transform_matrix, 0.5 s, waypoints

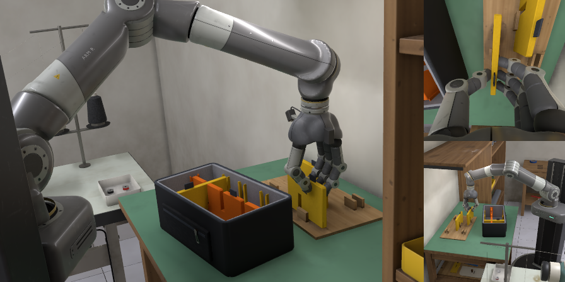R 395 -522 110, 9 5 -99, 50 -87 0, 6, tips 0 -16 175, 30 13 178, 0 13 178, -30 13 178. Base. Camera -679 -479 559, 94 16 -30, 14 -99 -10
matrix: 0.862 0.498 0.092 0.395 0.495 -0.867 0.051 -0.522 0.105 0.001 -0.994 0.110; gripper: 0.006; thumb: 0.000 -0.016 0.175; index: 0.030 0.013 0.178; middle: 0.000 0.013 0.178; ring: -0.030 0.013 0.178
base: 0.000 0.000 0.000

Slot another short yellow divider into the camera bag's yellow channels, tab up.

matrix: 0.851 0.487 0.195 0.383 0.515 -0.847 -0.130 -0.501 0.102 0.211 -0.972 0.178; gripper: 0.000; thumb: 0.000 0.013 0.160; index: 0.030 -0.001 0.171; middle: 0.000 -0.001 0.172; ring: -0.030 -0.002 0.172
